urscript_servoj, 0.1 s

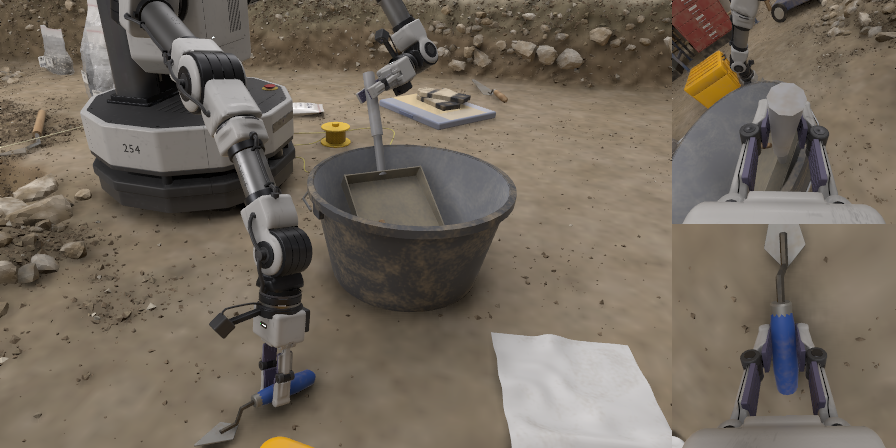R joints 77 37 34 -15 -33 102, 549 -712 27, 3 -35 -94, -81 54 -23, 24. L joints 110 -19 74 83 -87 7, 537 -110 332, -38 -90 -23, -78 44 -44, 26. Torso joints 15. Camera 803 -1205 623, -26 83 -49, 95 30 0
servoj([1.3475, 0.6375, 0.5898, -0.2532, -0.5753, 1.7759]) # right
rq_move(193) # right
servoj([1.9266, -0.3363, 1.2922, 1.4401, -1.5186, 0.1241]) # left
rq_move(187) # left
set_torso([0.015])

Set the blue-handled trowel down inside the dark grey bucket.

servoj([1.4827, 0.6626, 0.7431, -0.3919, -0.5395, 1.8369]) # right
rq_move(255) # right
servoj([1.9250, -0.3360, 1.2897, 1.4356, -1.5194, 0.1316]) # left
rq_move(255) # left
